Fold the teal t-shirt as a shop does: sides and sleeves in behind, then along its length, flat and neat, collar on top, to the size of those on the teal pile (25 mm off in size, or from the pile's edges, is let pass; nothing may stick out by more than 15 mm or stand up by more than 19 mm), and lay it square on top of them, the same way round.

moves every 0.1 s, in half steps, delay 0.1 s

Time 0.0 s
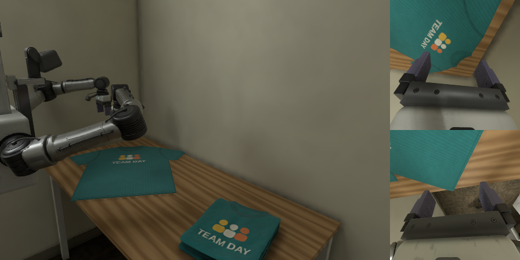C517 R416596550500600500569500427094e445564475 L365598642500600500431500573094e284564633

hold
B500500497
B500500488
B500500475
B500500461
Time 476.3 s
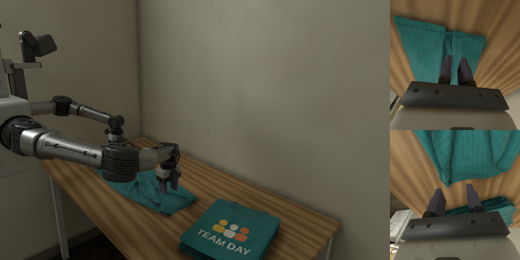C517 R474650505500600500573500568050e448583430 L390650619500600500573500569016e311583623

R464542504
R470536504
R478528501
R486516501
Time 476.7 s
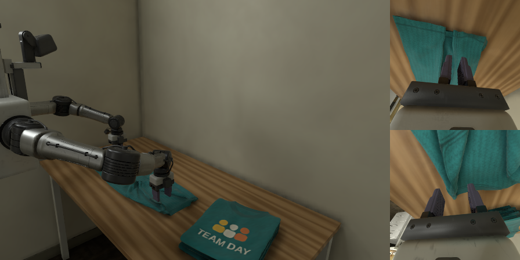C517 R467658505500600500573500568050e448585431 L389650619500600500573500569016e311583623

R494508500
hold
hold
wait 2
R500504500500500500496
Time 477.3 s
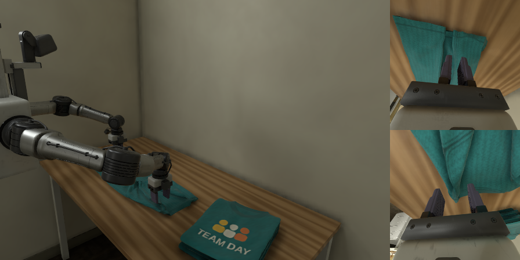C517 R467659505500600500573500568050e448585431 L390650619500600500573500569016e311583623

R498510502
R498518502
R498522504
R498526504
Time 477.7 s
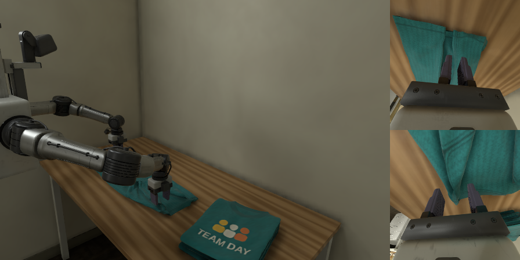C517 R466663506500600500573500568046e448586432 L390650619500600500573500569016e311583623

R498526504500500500496
R500520502
R500512500
R500506500
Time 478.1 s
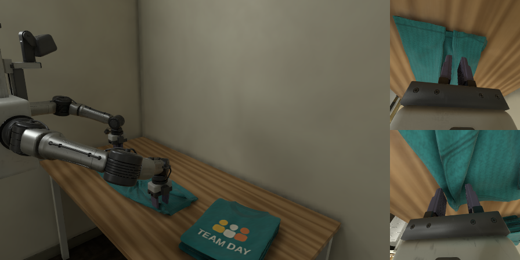C517 R466667506500600500573500568042e449588433 L390650619500600500573500569016e311583623

hold
hold
R500500500500500500496
hold
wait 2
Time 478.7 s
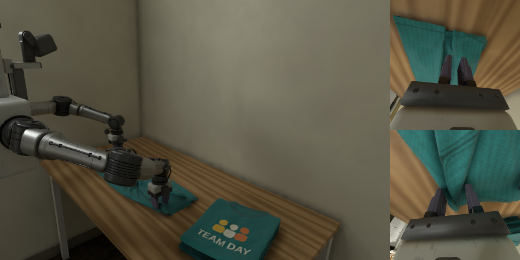C517 R466667506500600500573500568039e449588434 L390650619500600500573500569016e311583623

R500500500500500500496
hold
R500500500500500500496
hold
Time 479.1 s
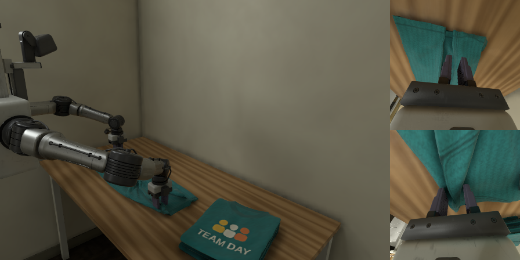C517 R466667506500600500573500568031e449588434 L390650619500600500573500569016e311583623

R500500500500500500496
hold
R500500500500500500496
hold
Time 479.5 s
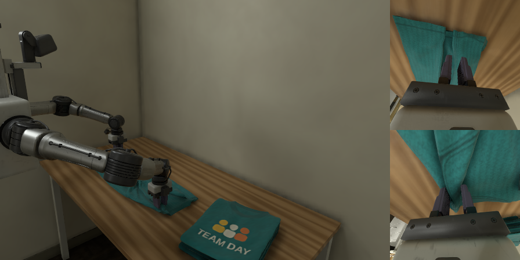C517 R466667506500600500573500568023e449588434 L390650619500600500573500569016e311583623

R500500500500500500496
hold
R500500500500500500496
hold
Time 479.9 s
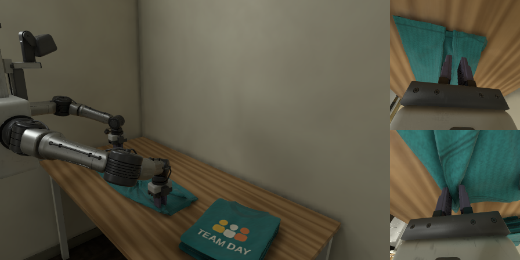C517 R466667506500600500573500568015e449588434 L390650619500600500573500569016e311583623

R500500500500500500496
hold
R500500500500500500497
hold
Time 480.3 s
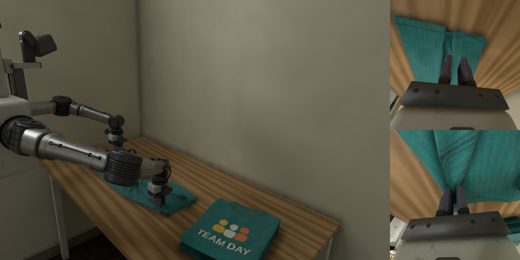C517 R466667506500600500573500568006e449588434 L390650619500600500573500569016e311583623

R500500500500500500497
hold
hold
hold
R498498496
